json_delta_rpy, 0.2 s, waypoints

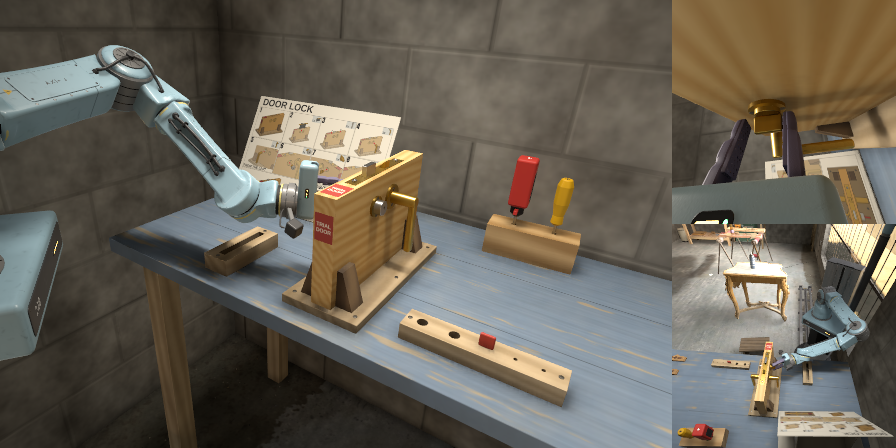R 683 42 154, 92 -39 -4, -7 -5 -100, 39. Base. Camera 353 -684 486, 36 83 -42, 92 -38 5

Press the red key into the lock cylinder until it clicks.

{"arm": {"position": {"x": -9.4, "y": 4.5, "z": -1.0}, "rotation": {"roll": 0.0, "pitch": 0.0, "yaw": -0.1}}}
